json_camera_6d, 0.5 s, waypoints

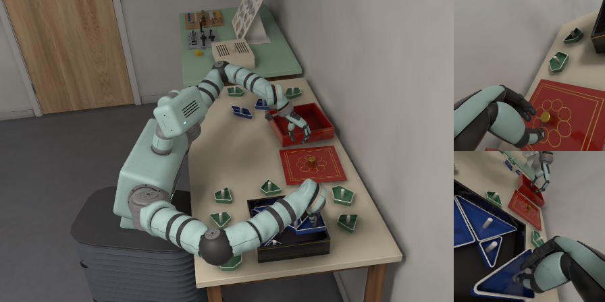R 264 205 1427, 9 81 58, 38 -57 73, 5, tips 13 31 104, 18 48 105, 3 48 105. L 271 -43 1773, 7 82 57, -94 -13 31, 22, tips 13 -22 105, 17 -56 105, 3 -56 106. Base. Camera 1924, -7 -82 -57
{"right": {"position": [0.264, 0.205, 1.427], "rotation": [-0.922, -0.149, 0.358, 0.376, -0.567, 0.733], "gripper": 0.005, "thumb": [0.013, 0.031, 0.104], "index": [0.018, 0.048, 0.105], "middle": [0.003, 0.048, 0.105]}, "left": {"position": [0.271, -0.043, 1.773], "rotation": [-0.331, 0.558, -0.761, -0.941, -0.134, 0.311], "gripper": 0.022, "thumb": [0.013, -0.022, 0.105], "index": [0.017, -0.056, 0.105], "middle": [0.003, -0.056, 0.106]}, "base": [0.000, 0.000, 0.000]}

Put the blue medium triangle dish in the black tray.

{"right": {"position": [0.268, 0.248, 1.452], "rotation": [-0.926, -0.141, 0.350, 0.365, -0.569, 0.737], "gripper": 0.000, "thumb": [0.014, 0.040, 0.102], "index": [0.017, 0.042, 0.103], "middle": [0.004, 0.044, 0.104]}, "left": {"position": [0.271, -0.043, 1.773], "rotation": [-0.331, 0.558, -0.761, -0.941, -0.134, 0.311], "gripper": 0.022, "thumb": [0.013, -0.022, 0.105], "index": [0.017, -0.057, 0.105], "middle": [0.003, -0.056, 0.106]}, "base": [0.000, 0.000, 0.000]}
